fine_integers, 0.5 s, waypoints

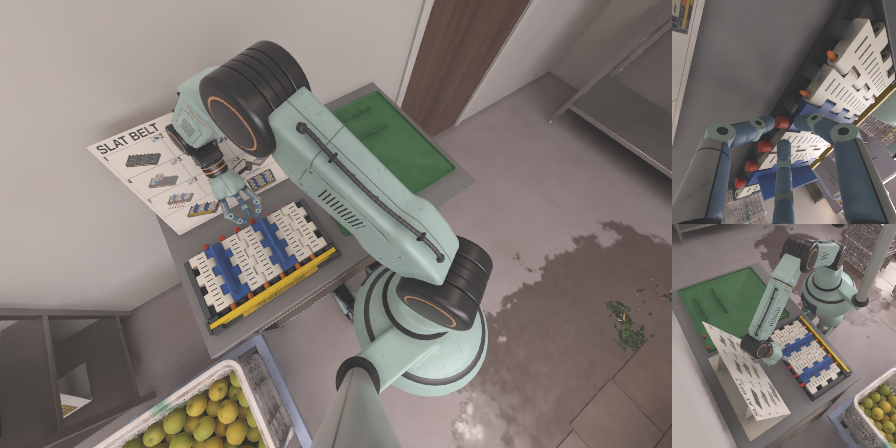R 406 240 860, -51 -1 -86, -86 -1 51, 27, tips 0 -21 146, 19 11 146, -19 11 146. Base. Head -34 68. Camera 21 178 1481, 32 -21 -92, -55 -83 0
40610,23970,86036,19297,-19021,-5201,2713,0,-2127,14632,1890,1084,14631,-1875,1082,14636,0,0,0,-5882,11808

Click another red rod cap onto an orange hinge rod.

39818,18827,89625,13296,-24401,-2753,2724,0,-2153,14673,1868,1085,14634,-1910,1094,14609,-18,0,3,-5860,11798
